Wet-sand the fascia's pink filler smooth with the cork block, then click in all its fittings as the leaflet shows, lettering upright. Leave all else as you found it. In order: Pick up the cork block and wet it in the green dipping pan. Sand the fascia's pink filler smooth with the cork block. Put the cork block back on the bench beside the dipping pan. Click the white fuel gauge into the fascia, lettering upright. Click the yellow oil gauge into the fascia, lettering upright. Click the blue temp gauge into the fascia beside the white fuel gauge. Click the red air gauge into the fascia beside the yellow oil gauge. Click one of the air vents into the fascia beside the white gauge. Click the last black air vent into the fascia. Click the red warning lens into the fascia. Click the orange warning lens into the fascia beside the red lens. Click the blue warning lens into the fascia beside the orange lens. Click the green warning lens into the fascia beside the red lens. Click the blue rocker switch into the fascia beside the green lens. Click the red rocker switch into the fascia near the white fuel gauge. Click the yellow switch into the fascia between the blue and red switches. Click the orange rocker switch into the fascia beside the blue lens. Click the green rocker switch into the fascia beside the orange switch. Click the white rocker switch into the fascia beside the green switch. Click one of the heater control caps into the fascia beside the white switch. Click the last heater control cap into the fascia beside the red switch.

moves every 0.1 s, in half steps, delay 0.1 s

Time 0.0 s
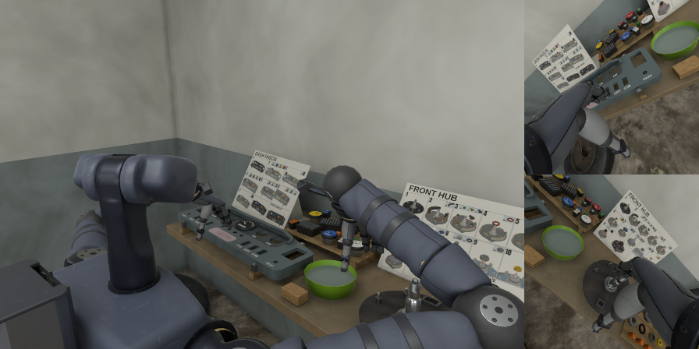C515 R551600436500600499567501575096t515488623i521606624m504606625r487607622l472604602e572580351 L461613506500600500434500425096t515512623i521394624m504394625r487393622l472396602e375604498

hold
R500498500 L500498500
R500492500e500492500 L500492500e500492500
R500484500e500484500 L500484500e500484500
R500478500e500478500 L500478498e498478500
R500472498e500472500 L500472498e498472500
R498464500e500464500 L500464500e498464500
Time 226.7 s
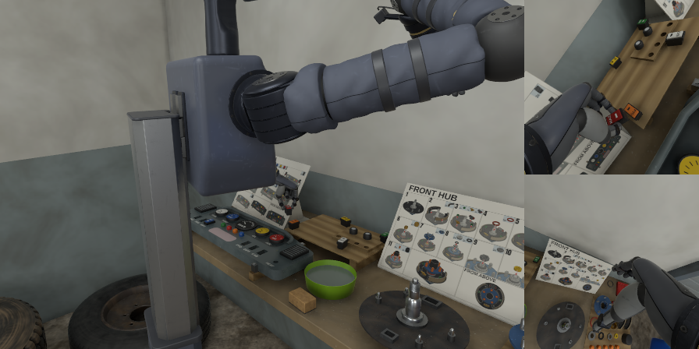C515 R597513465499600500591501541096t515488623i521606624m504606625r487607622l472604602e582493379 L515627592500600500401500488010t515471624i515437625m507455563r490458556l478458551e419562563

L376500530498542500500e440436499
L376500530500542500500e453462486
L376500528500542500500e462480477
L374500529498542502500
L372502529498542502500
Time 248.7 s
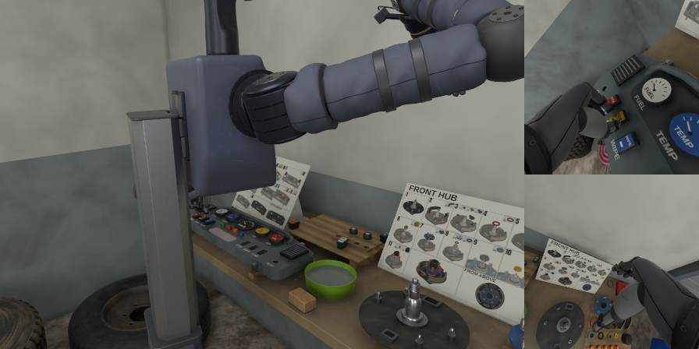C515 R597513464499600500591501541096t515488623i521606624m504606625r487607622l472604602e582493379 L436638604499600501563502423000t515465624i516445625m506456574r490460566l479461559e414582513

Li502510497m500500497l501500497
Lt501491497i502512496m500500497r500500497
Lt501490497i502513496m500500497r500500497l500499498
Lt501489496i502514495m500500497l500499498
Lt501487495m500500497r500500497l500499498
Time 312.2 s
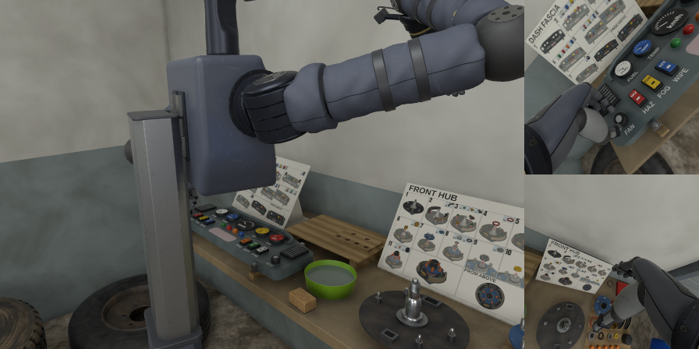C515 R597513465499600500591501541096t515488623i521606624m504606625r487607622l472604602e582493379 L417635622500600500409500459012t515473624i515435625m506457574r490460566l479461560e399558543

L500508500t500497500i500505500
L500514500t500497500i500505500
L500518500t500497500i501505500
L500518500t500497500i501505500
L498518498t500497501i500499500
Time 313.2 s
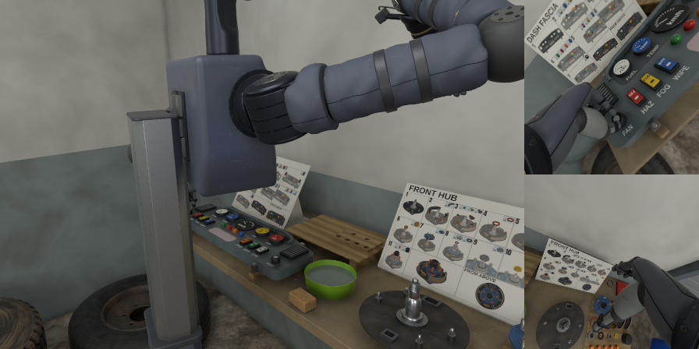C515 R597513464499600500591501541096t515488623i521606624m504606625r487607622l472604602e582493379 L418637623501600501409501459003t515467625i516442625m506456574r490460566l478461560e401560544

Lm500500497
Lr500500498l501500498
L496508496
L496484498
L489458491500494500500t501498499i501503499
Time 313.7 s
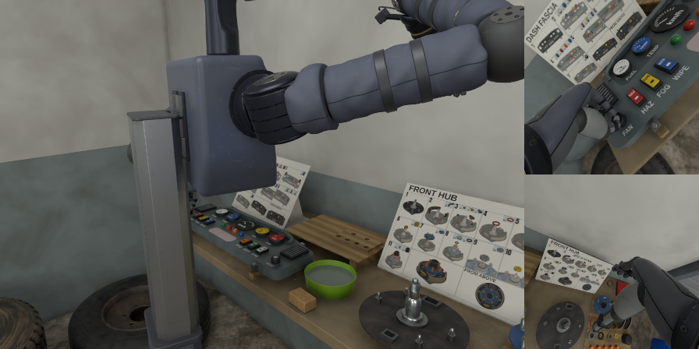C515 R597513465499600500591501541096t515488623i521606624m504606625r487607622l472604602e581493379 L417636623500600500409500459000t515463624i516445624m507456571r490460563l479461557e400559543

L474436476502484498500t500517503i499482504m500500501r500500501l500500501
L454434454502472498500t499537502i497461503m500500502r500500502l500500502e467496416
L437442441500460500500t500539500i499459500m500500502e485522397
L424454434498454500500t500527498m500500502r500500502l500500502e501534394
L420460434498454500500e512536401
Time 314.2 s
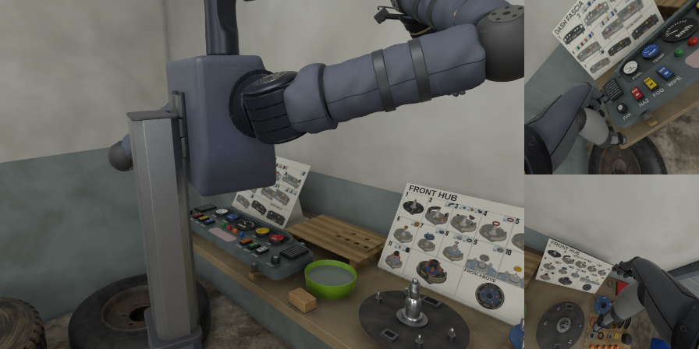C515 R597513464499600500591501541096t515488623i521606624m504606625r487607622l472604602e581493379 L403621611500600501425501434057t515502625i515403626m506456573r490460565l479461559e393560521

L427466440498456500500e515528414
L437470447498462500500
L452476460500472500500
L470484474500482500500
L485492487
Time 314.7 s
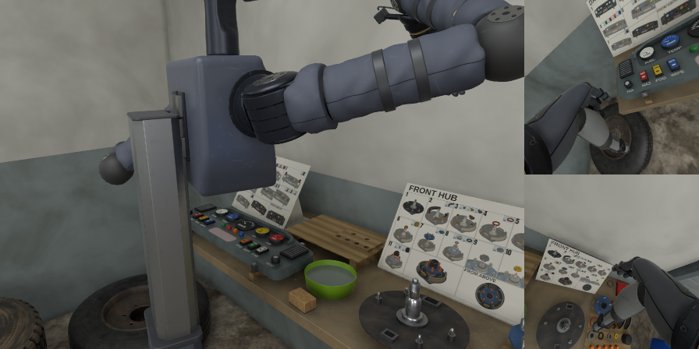C515 R597513465499600500591501541096t515488623i521606624m504606625r487607622l472604602e582493379 L388613598500600501448501414063t515506624i515401626m507456574r490460566l479461560e394563504

L496498496498498500500
hold
hold
hold
hold
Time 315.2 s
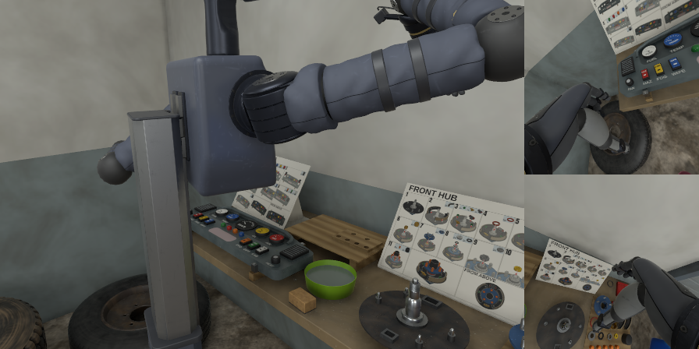C515 R597513465499600499591501541096t515488623i521606624m504606625r487607622l472604602e582493379 L388613598500600500449500414063t515506624i515401626m507456574r490460566l479461560e394562503

hold
hold
hold
hold
hold
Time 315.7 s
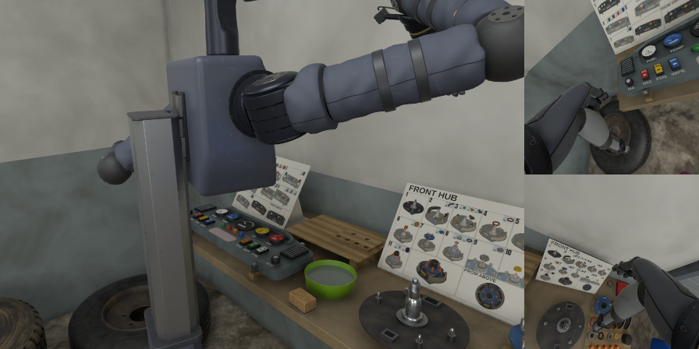C515 R597513465499600499591501541096t515488623i521606624m504606625r487607622l472604602e582493379 L388613598500600500449500414063t515506624i515401626m507456574r490460566l479461560e394562503

hold
hold
hold
hold
hold
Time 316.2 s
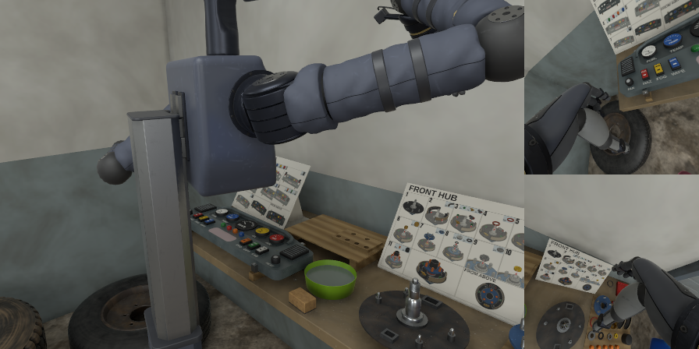C515 R597513465499600500591501541096t515488623i521606624m504606625r487607622l472604602e582493379 L388613598500600500449500414063t515506624i515401626m507456574r490460566l479461560e394562503

hold
hold
hold
hold
hold
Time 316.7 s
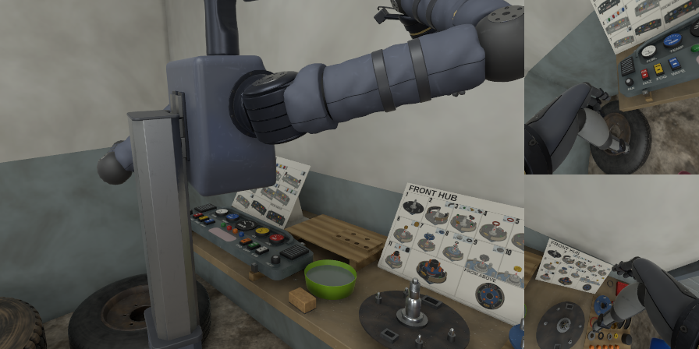C515 R597513465499600500591501541096t515488623i521606624m504606625r487607622l472604602e582493379 L388613598500600500449500414063t515506624i515401626m507456574r490460566l479461560e394562503

done
